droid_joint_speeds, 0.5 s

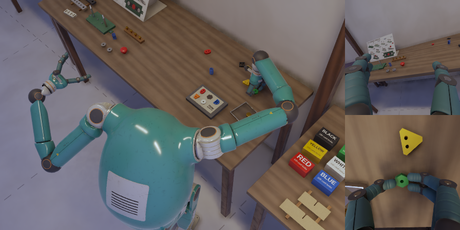R joints 104 76 -67 93 93 -90 65, 563 -294 7, -1 0 -100, 92 -40 -1, 21, tips 0 -20 129, 12 17 131, -12 17 130. L joints -21 29 89 129 133 -58 28, 262 499 221, 96 -27 -7, -27 -89 -36, 126, tips 0 75 145, 12 -74 147, -12 -74 147. Torso joints 329. Base. Camera -547 -493 1445, 48 30 -82, 41 -91 -10

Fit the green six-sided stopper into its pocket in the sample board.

[0.17, 0.01, 0.02, 0.16, 0.11, -0.14, 0.34, 0.96, 0.000, 0.000, 0.000, 0.000, 0.000, 0.000, 0.000, 0.000, 0.000, 0.00, 0.00, 0.00, 0.00, 0.00, 0.00, 0.00, 0.00, 0.000, 0.000, 0.000, 0.000, 0.000, 0.000, 0.000, 0.000, 0.000, 0.000, 0.000, 0.000, 0.000]
